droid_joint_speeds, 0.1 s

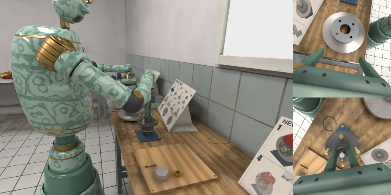R joints 59 13 -65 91 100 -130 -33, 449 -38 121, 1 -1 -100, 56 83 0, 33. L joints 31 66 -29 90 127 -99 -50, 428 388 136, 1 -48 -88, -100 -1 -1, 110. Torso joints 370. Base. Camera 190 -911 479, 27 92 -27, 96 -27 2

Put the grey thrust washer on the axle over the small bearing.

[0.02, -0.01, -0.01, -0.01, 0.02, -0.01, 0.01, 0.57, 0.00, 0.00, 0.00, 0.00, 0.00, 0.00, 0.00, 0.00, 0.000, 0.000, 0.000, 0.00]
